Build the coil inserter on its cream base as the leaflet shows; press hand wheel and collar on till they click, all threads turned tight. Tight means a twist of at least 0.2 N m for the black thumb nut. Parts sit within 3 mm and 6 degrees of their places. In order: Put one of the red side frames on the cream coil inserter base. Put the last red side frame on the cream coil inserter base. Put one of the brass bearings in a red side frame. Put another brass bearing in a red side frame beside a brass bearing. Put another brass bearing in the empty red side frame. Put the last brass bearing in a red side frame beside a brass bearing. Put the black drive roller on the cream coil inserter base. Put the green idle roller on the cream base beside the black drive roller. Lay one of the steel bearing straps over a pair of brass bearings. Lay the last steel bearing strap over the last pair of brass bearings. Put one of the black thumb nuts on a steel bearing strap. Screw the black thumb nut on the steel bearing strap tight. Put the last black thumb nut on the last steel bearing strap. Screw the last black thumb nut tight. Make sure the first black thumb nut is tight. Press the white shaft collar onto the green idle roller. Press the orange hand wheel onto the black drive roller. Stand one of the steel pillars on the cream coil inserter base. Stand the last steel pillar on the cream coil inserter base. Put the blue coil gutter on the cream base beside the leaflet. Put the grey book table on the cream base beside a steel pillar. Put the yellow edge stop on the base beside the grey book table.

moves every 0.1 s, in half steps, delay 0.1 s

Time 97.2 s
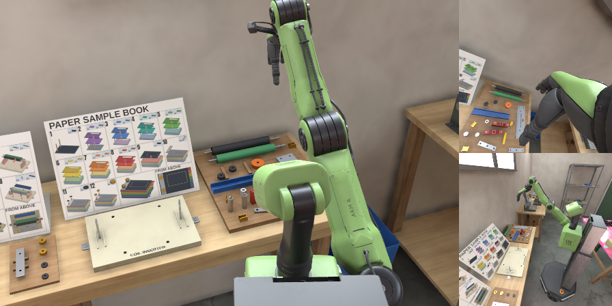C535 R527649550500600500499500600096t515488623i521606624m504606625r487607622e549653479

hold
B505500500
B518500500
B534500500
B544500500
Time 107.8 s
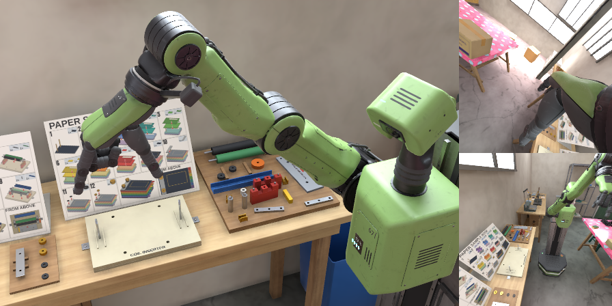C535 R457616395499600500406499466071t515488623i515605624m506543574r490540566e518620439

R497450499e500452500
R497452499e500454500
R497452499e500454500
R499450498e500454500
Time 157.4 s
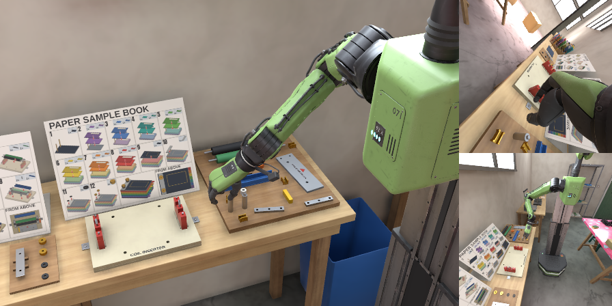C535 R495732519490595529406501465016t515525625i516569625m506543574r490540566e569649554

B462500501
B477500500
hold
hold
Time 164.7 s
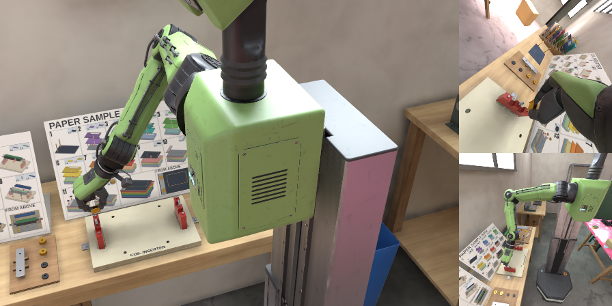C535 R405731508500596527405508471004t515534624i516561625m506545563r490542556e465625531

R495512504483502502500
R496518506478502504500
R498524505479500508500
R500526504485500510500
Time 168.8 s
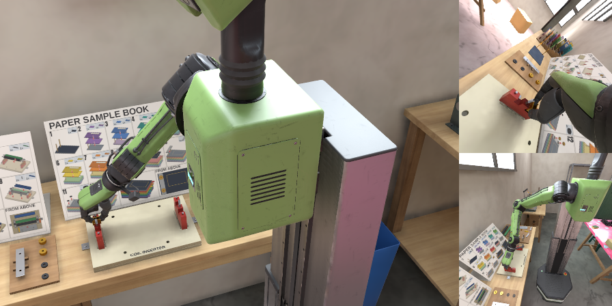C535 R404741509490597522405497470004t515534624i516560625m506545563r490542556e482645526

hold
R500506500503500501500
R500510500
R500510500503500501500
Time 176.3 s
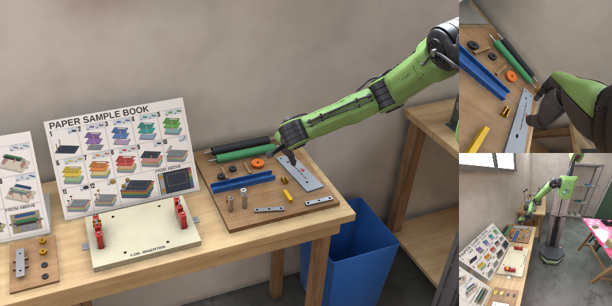C535 R544733567530593521470488595022t515521625i515573625m507543574r490540566e606670554

R488546499490502503500m500500499
R491564500487502502500t500508499i501493499m500500498r500501498
R493570499487502502500t500501500i500499500m499500500r500500501
R495566498489502501500t500506499i500495499m500500499r500500499
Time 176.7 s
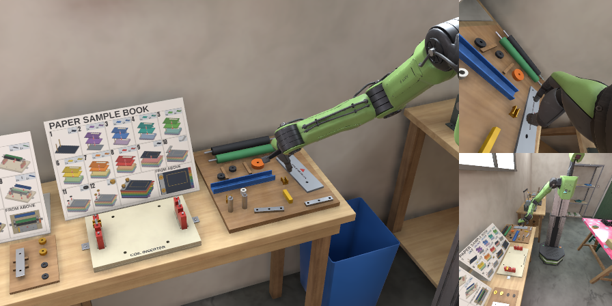C535 R542741567530594516471493595016t516525624i516569625m507543573r490540565e604673551

R496554497492502502500t499498500i499501500m500500501r500500501
R500538500494500501500
R500526500496500502500i500502501r500500501
R501514502498500501500i500501501
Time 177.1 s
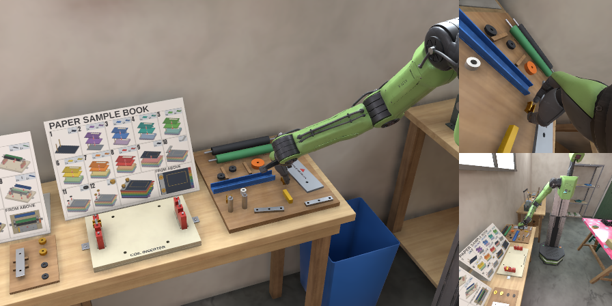C535 R541752566529595509472500596014t515526624i515568625m506543574r490540565e602677546

hold
hold
hold
Rt500504500i500495500
hold
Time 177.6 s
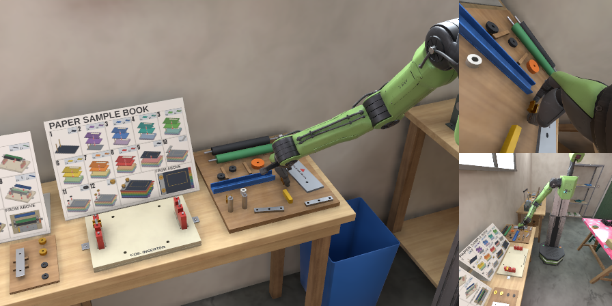C535 R541754567529595508472501596016t515525624i515569626m506543574r490540566e602677545

Rt500504500i500494500
Rt500504500i500494499
hold
Rt500503500i500498499
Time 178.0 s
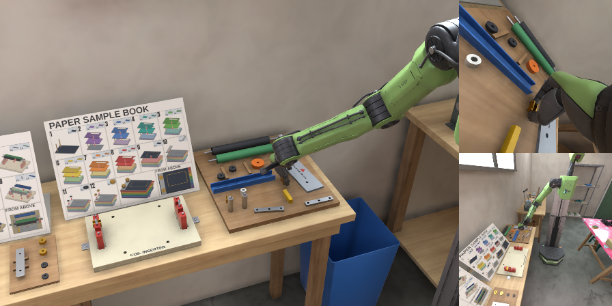C535 R541754567529595508472501596009t515529624i515564626m506543574r490540566e602677545

Rt501503499i501495499
Rt501508497i502489497m500500497r500500497
Rt501513496i502485495
Ri502486496m500500497r500500497
R499498498m500500497r500500497
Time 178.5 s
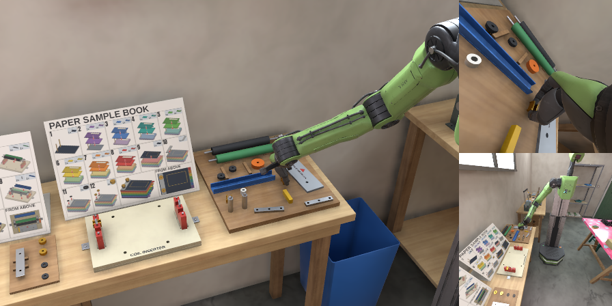C535 R541754567529595508472501596006t515531624i515561625m506543572r490540564e602677545

R499492498502500499500m500500497
R498478501504500498500m500500497r500500497
R495460504506498499500
R494432510511492499500m500500497r500501497
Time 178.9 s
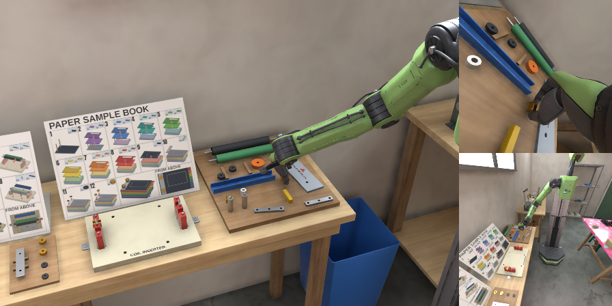C535 R541752567530595509472500596006t515531624i516560625m507544568r490540560e602677546

R491402518516482501500
R486396522519468502500t502513496m500500497r500501498
R483416524515454504500
R480446518510446502500m500501498r500501499
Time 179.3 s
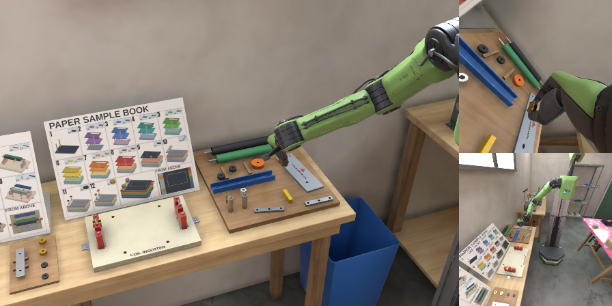C535 R539735570527594522460490591006t515531624i516560625m507544565r490541557e605669555

R480470510506442499500
R481488498503442496500
R484496490500442496500
R487500482497442495500
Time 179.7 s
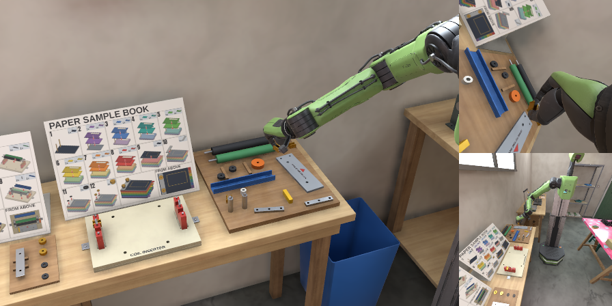C535 R534727573515592536428485567006t515531624i516561625m507545563r490542556e609657567

R494504474495444494500
R501506464494444492500
R506508457493442490500
R514510451492442488500
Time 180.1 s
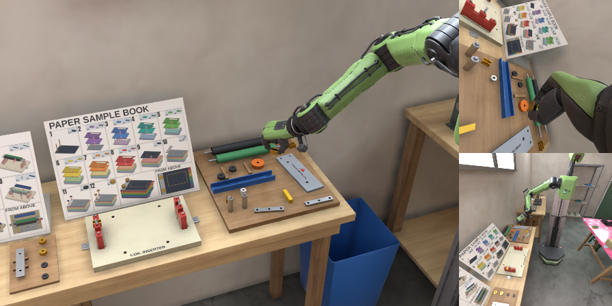C535 R532727568504593537406490533006t515531624i516561625m507545563r490542556e610647573

R522510445490444489500
R529510444489448487500
R532508447489452487500
R533508453490460489500
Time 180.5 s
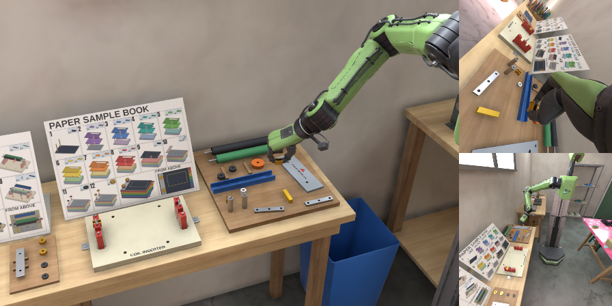C535 R535729557497595532400499494006t515531624i516561625m507545563r490542556e609637577

R529506459490468489500
R522504472492478493500
hold
hold
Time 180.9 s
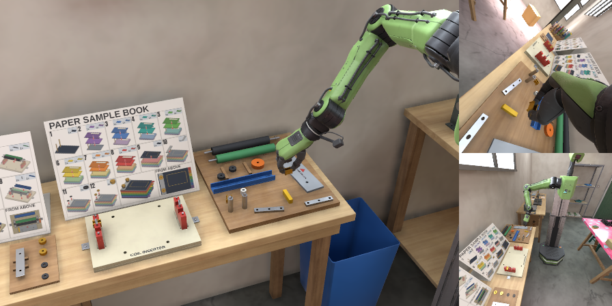C535 R541731549497597525405505470006t515531624i516561625m507545563r490542556e606631579

hold
hold
hold
B501500500
B506500500
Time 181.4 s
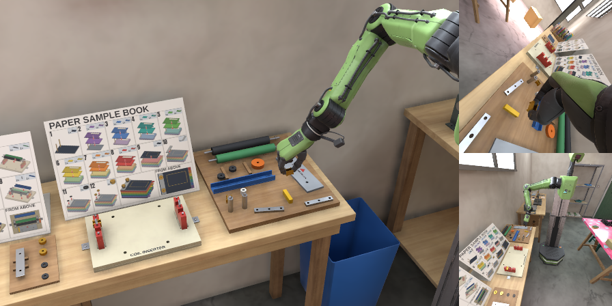C535 R542731548497597524405505469006t515531624i516561625m507545563r490542556e606631579

B514500500
B523500500
B531500500
B539500500
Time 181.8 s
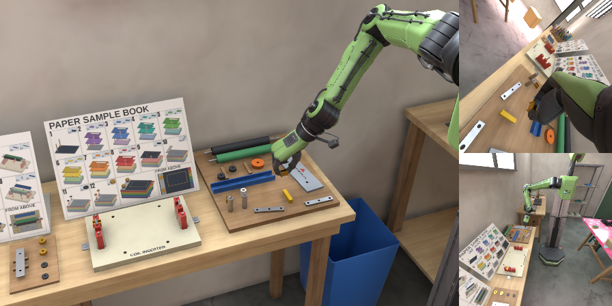C535 R536731546497597524405505469006t515531624i516561625m507545563r490542556e601631577

B545500500
B551500500
B557500500
R499500498 B562500500
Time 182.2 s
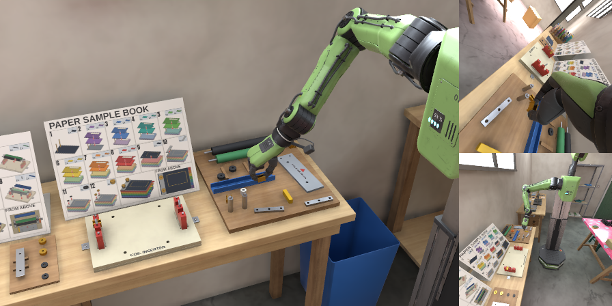C535 R517731540497597524405505469006t515531624i516561625m507545563r490542556e584631571

B567500500
B570500500
B573500500
B574500500
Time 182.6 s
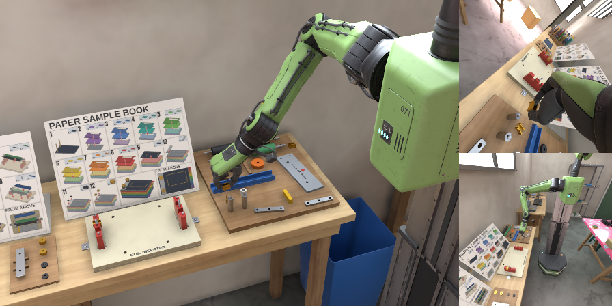C535 R491731530497597525405505469006t515531624i516561625m507545563r490542556e559631562

B575500500
B575500499
B574500499
B573500500
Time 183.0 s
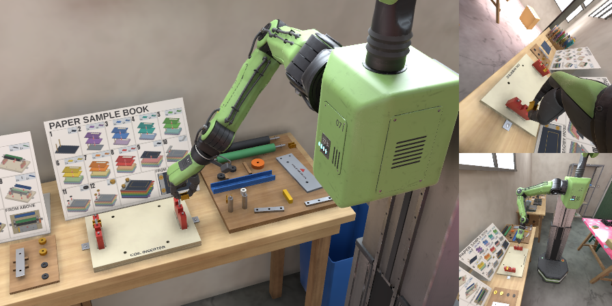C535 R462731520497597525405505469006t515531624i516561625m507545563r490542556e530631552

B570500500
B567500500
B563500500
B558500500
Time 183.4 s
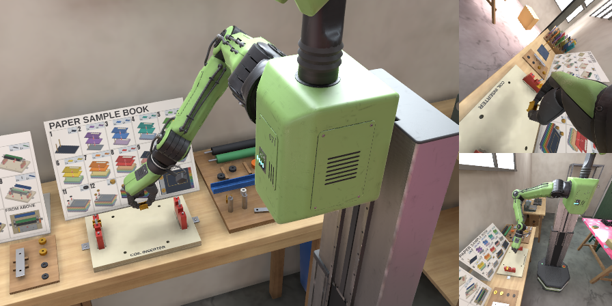C535 R434731511497597525405505469006t515531624i516561625m507545563r490542556e502631542

B551500500
B545500500
B539500500
B532500500
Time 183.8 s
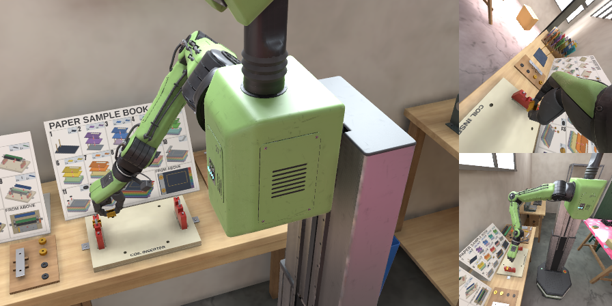C535 R415731504497597525405505469006t515531624i516561625m507545563r490542556e481631535

B524500500
B516500500
B508500500
hold
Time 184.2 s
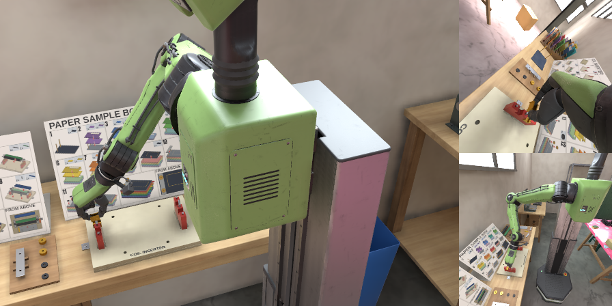C535 R406731500497597525405505469006t515531624i516561625m507545563r490542556e471630531

hold
hold
hold
hold
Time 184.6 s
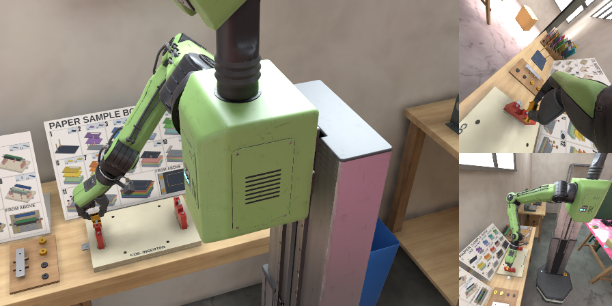C535 R407731501497597524405505469006t515531624i516561625m507545563r490542556e471631531

R500510500488502499500
R502520504478506500500
R503530507478504504500
R504534503486502509500
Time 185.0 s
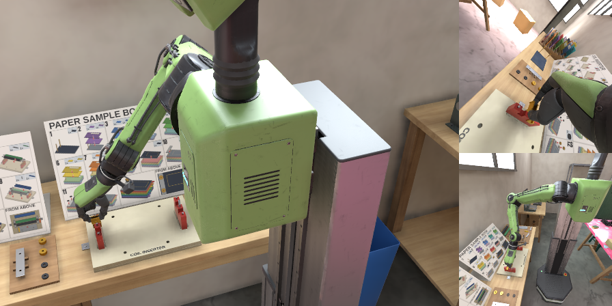C535 R406734501497599515404502471006t515531624i516561625m507545563r490542556e472631531

R502532499495500509500
R501522497499500507500
R499510498499500503500
R500504500
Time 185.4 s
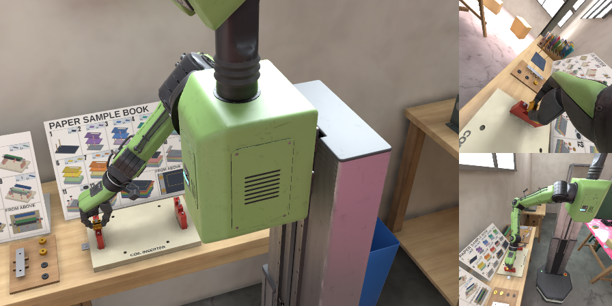C535 R407739501492599511404495471006t515531624i516561625m507545563r490542556e481642528

hold
hold
R502502499
R502506499
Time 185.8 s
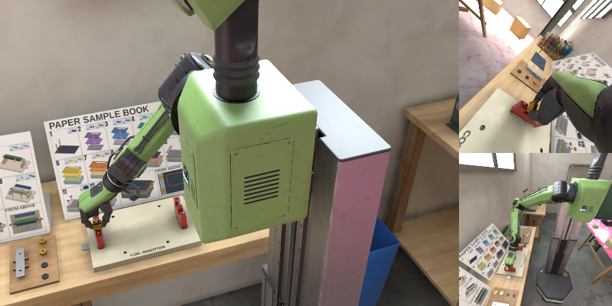C535 R407740501492599511404495472006t515531624i516561625m507545563r490542556e481642528

R502506499501500502500
R500504500
R503502501
hold
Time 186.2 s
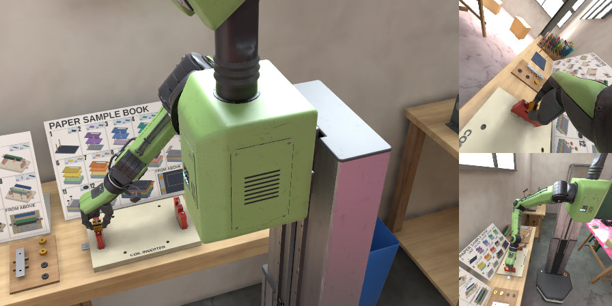C535 R407741501491599511404495472006t515531624i516561625m507545563r490542556e482644527

R501500502
R498500501
R496500500
R496500500
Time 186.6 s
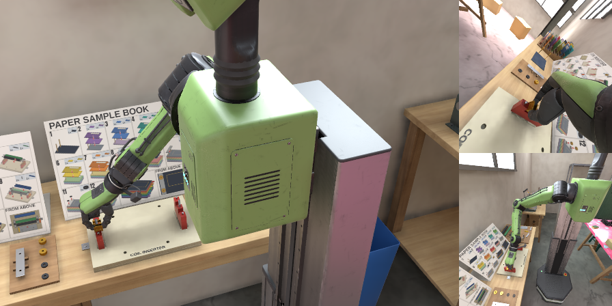C535 R407741501491599511404495472006t516531624i516560625m507545563r490542556e482644527

R498500501
R501500502
R504500503
hold
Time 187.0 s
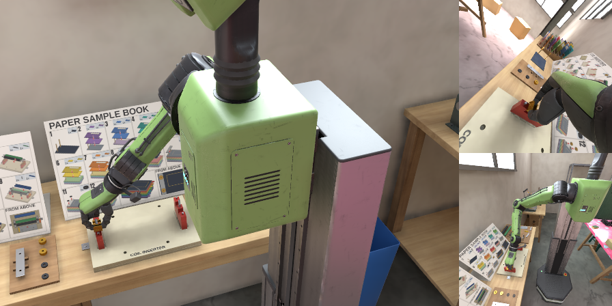C535 R407741501491599511404495472006t516531624i516561625m507545563r490542556e482644527

hold
R499500503
R496500502
R495502503501502502500
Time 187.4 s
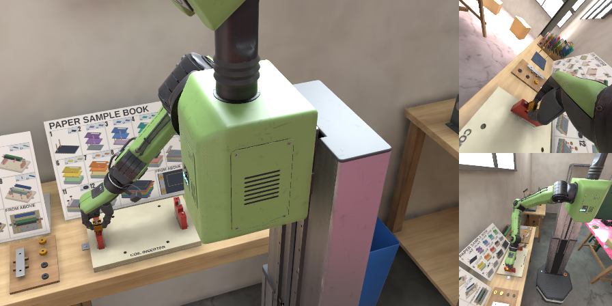C535 R407741501491599511404495471006t516531624i516560625m507545563r490542556e482644527

R496502502503502501500
R501502502504500500500
R503502501508500498500
R503504501511500499500
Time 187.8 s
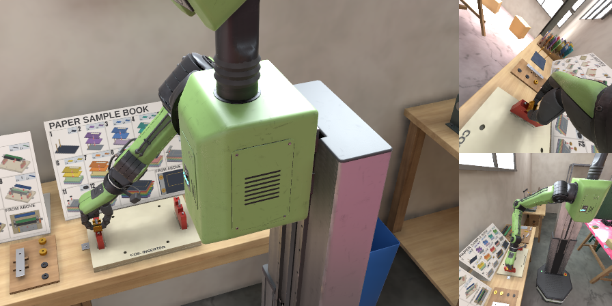C535 R407741501491599513404495472006t516531624i516560625m507545563r490542556e483645527

R500504500511500499500
R500504500511500499500
R500506500511500499500
R502508499511500499500
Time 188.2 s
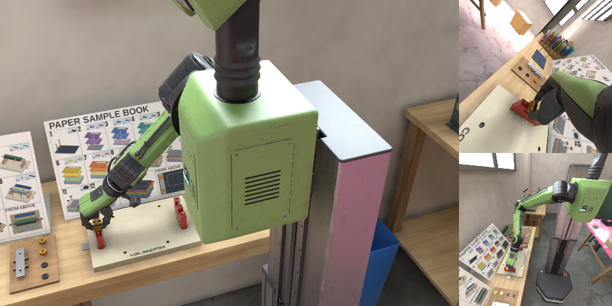C535 R407741501491598520404497471006t516532624i516560625m507545563r490542556e484647525

hold
hold
R501506502
hold
hold
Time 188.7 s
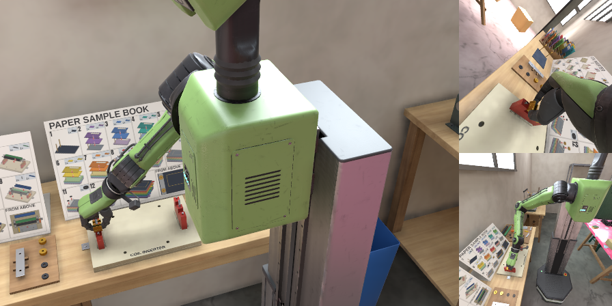C535 R407741501491597524404498471006t515532624i516560625m507545563r490542556e485649524

R504504503
R504504503497502499500
R502502504493502499500
R502500504489500501500
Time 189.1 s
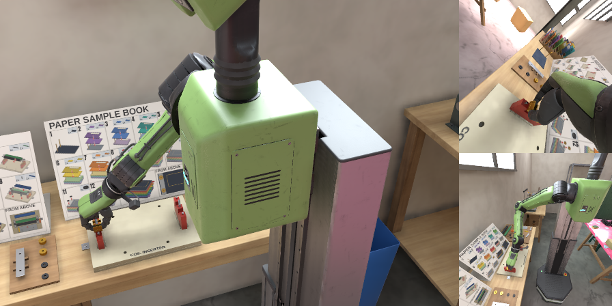C535 R407741501491597522404498472006t515532624i516560625m507545563r490542556e484648525

R502498504488500499500
R502496504488500499500
R501494502488500499500
R501494502491500500500
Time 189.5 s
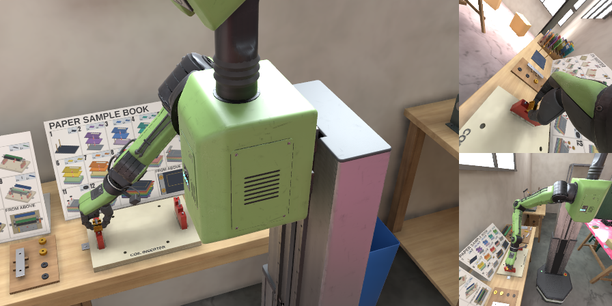C535 R407740501492599514404496472006t516532624i516560625m507545563r490542556e483645526

R500494500
R499494498499500498500
hold
hold
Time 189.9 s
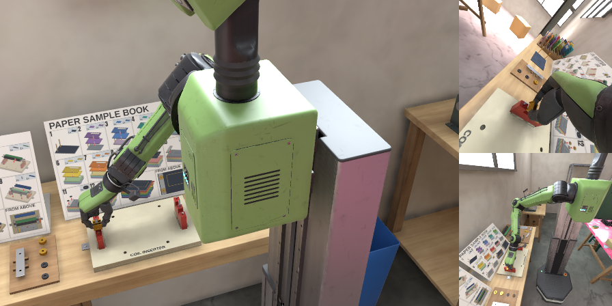C535 R407739501493599511404496472006t516532624i516560625m507545563r490542556e481642528

R500500500500500500500
hold
R501500497503500501500
R500500496516498501500
R499500494529496501500
R499498494524496499500
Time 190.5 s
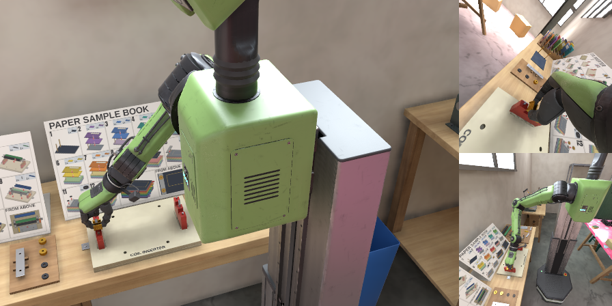C535 R407739501492598516404497472006t516532624i516560625m507545563r490542556e482643527

hold
hold
hold
R498506501494500501500
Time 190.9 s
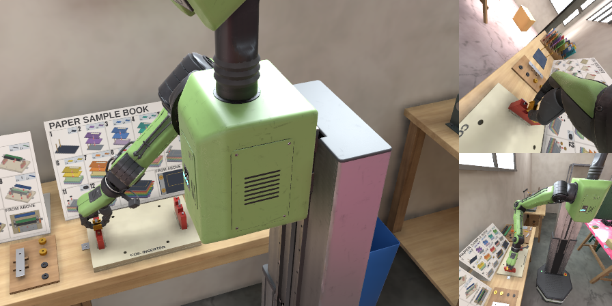C535 R407739501492596526405500470006t516532624i516560625m507545563r490542556e483646526

R498508501490500503500
R500508500492502502500
R500504500
R498502501498500501500
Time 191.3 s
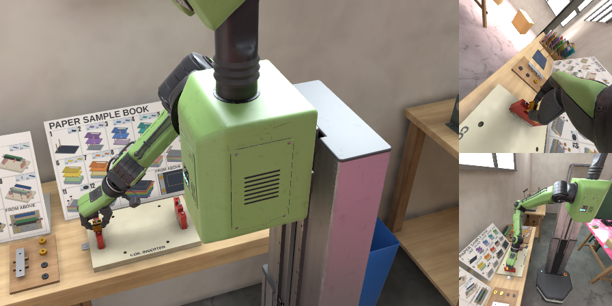C535 R407740501491597521405498470006t516532624i516560625m507545563r490542556e484647525

hold
hold
hold
R503500501
R504500503502500499500
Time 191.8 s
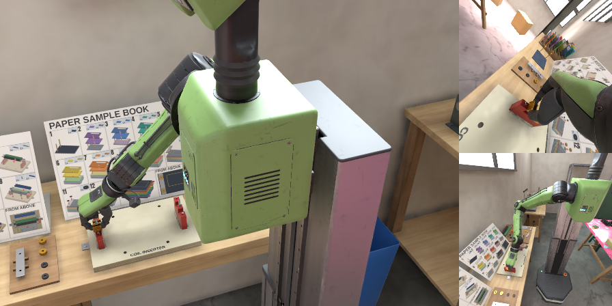C535 R406741501491597520405497470006t516532624i516560625m507545563r490542556e484647525

hold
R498500501500500500500
R497500499
R496500500
